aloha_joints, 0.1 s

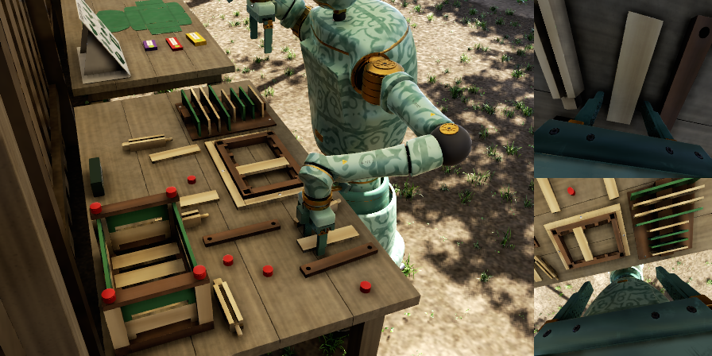R joints 140 22 -80 109 -92 123 -129, 345 -47 326, 0 0 -100, 0 -100 0, 110. L joints 102 92 -103 116 111 -92 -128, 390 466 4, 0 0 -100, -1 100 0, 66. Torso joints 217. Base. Camera 819 1300 869, -28 -76 -59, -94 34 0
[1.783, 1.606, -1.791, 2.018, 1.942, -1.609, -2.227, 0.60, 2.452, 0.375, -1.391, 1.902, -1.607, 2.148, -2.245, 1.00, 0.217, 0.000, 0.000, 0.000]

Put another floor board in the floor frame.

[1.781, 1.607, -1.793, 2.016, 1.939, -1.603, -2.232, 0.23, 2.452, 0.373, -1.392, 1.899, -1.607, 2.149, -2.246, 1.00, 0.216, 0.000, 0.000, 0.000]
